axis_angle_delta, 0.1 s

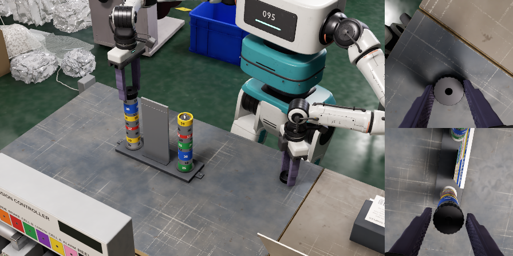R 549 -226 240, 1 0 -100, 98 22 1, 61. L 302 246 14, 0 0 -100, 57 82 0, 52. Base. Camera 1425 889 1187, -57 -54 -62, -69 72 1

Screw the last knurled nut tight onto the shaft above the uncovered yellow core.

right position: 0.0 0.0 0.0; rotation: 0.00 0.00 1.00 26.5
left position: 0.0 -0.1 0.0; rotation: 0.77 -0.51 0.38 0.1; gripper: 5.0
base: 0.0 0.0 0.0
